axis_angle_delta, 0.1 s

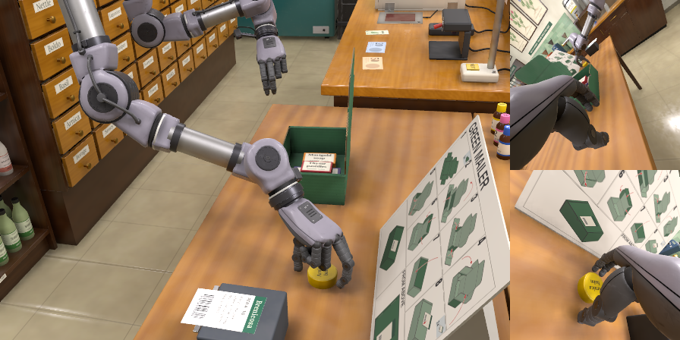R 466 -540 858, -4 -19 -98, 79 -61 8, 76, tips 14 2 125, 25 92 126, 5 92 125, -11 40 66, -27 38 60. L 426 127 959, 9 -17 -98, 1 99 -17, 50, tips 15 -14 124, 23 -79 125, 5 -79 125, -11 -40 66, -27 -38 60. Base. Camera 352 -1289 1504, 1 87 -49, 100 -5 -6

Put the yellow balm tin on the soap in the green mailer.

right position: 0.0 0.0 -0.1; rotation: 0.84 0.54 0.00 1.6; gripper: 7.1; thumb: 0.1 0.3 0.0; index: 0.0 -0.4 0.0; middle: 0.0 -0.5 0.0; ring: 0.0 0.0 0.0; little: 0.0 0.0 0.0
left position: 0.0 0.0 0.0; thumb: 0.0 0.1 0.0; index: 0.0 0.0 0.0; middle: 0.0 0.1 0.0; ring: 0.0 0.0 0.1; little: 0.0 0.0 -0.1
base: 0.0 0.0 0.0
